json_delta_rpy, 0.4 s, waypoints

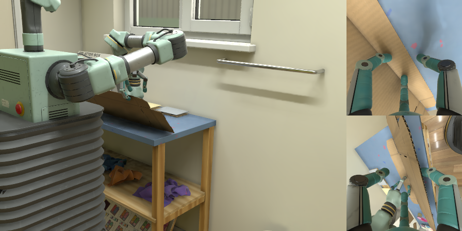R 455 -23 174, 39 -1 -92, -58 77 -26, 74, tips 0 -45 147, 39 22 147, -38 23 147. L 581 113 19, -1 0 -100, 100 -1 -1, 62, tips 0 39 147, 34 -20 147, -34 -19 147. Base. Camera -593 -1152 483, 73 63 -26, 66 -75 2

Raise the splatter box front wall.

{"right": {"position": {"x": 0.3, "y": -0.2, "z": 0.3}, "rotation": {"roll": -0.1, "pitch": 0.2, "yaw": -0.5}, "grip": 0.50, "thumb": {"thumb_x": 0.0, "thumb_y": 0.4, "thumb_z": 0.2}, "index": {"index_x": -4.3, "index_y": -2.3, "index_z": -0.7}, "middle": {"middle_x": -0.3, "middle_y": 0.2, "middle_z": 0.0}}, "left": {"position": {"x": 0.7, "y": -0.1, "z": -1.6}, "rotation": {"roll": -0.1, "pitch": -0.6, "yaw": 0.0}, "grip": 0.44, "thumb": {"thumb_x": 0.0, "thumb_y": 0.3, "thumb_z": -0.3}, "index": {"index_x": -2.4, "index_y": 0.9, "index_z": 0.1}, "middle": {"middle_x": -3.5, "middle_y": -0.2, "middle_z": 1.0}}, "base": {"forward": -0.1, "left": -0.9, "turn_left": 0.0}}
